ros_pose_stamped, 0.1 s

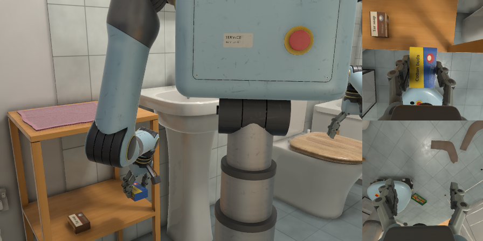R 486 -406 723, 0 0 -100, 0 -100 0, 104. L 318 359 546, 25 27 -93, 71 -70 -1, 53. Camera -648 69 1075, 96 12 -26, 13 -99 0
right_pose: {position: {x: 0.4858, y: -0.4062, z: 0.7229}, orientation: {x: 1.000, y: 0.000, z: 0.000, w: 0.000}}
right_gripper: {position: 0.1040}
left_pose: {position: {x: 0.3175, y: 0.3591, z: 0.5464}, orientation: {x: -0.907, y: -0.377, z: -0.171, w: 0.077}}
left_gripper: {position: 0.0526}

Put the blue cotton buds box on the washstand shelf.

right_pose: {position: {x: 0.4858, y: -0.4063, z: 0.7225}, orientation: {x: 1.000, y: 0.000, z: 0.000, w: 0.000}}
left_pose: {position: {x: 0.3424, y: 0.3848, z: 0.5082}, orientation: {x: -0.907, y: -0.377, z: -0.173, w: 0.077}}
left_gripper: {position: 0.0481}
